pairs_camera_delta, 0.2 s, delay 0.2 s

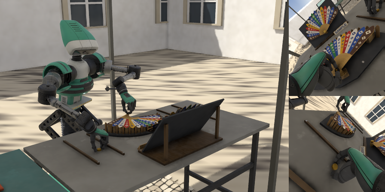R -238 273 1727, 1 96 28, 64 -23 74, 33, tips 15 23 124, 23 71 125, 6 71 125, -10 40 66, -21 39 60. L -104 115 2101, 5 97 25, -65 -16 75, 4, tips 18 -32 107, 18 -60 108, 7 -44 69, -10 -41 61, -21 -40 55. Base. Camera 757, -1 -96 -28

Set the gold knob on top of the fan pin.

R: position x=+0 y=+1 z=+1 grip=-6 thumb thumb_x=+0 thumb_y=+4 thumb_z=+0 index index_x=+0 index_y=-5 index_z=+0 middle middle_x=+0 middle_y=-5 middle_z=+0 ring ring_x=+0 ring_y=+1 ring_z=-1 little little_x=+0 little_y=+0 little_z=+0 | L: position x=+0 y=+2 z=+0 grip=-3 thumb thumb_x=-1 thumb_y=-1 thumb_z=-1 index index_x=+0 index_y=+2 index_z=-1 middle middle_x=+0 middle_y=+0 middle_z=+0 ring ring_x=+0 ring_y=+0 ring_z=+0 little little_x=+0 little_y=+0 little_z=+0 | base forward=+0 left=+0 turn_left=+0.0
